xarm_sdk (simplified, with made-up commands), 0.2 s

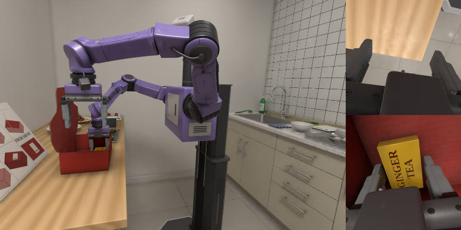R 494 -63 26, 0 0 -100, 100 -1 0, 63. L 491 280 244, 0 -9 -100, -100 -1 0, 94. Base. Camera 387 890 379, -28 -94 -18, -96 28 3
right.set_servo_cartesian([493.6, -62.5, 26.3, -179.9, 0.1, 89.4])
right.set_gripper_position(567)
left.set_servo_cartesian([490.7, 279.5, 244.1, 180.0, -4.9, -89.7])
left.set_gripper_position(850)
base.move(0.0, 0.0, 0.0)

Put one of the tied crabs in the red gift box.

right.set_servo_cartesian([492.8, -62.9, 40.1, -180.0, 0.1, 89.4])
right.set_gripper_position(621)
left.set_servo_cartesian([490.6, 279.3, 244.1, 180.0, -4.9, -89.7])
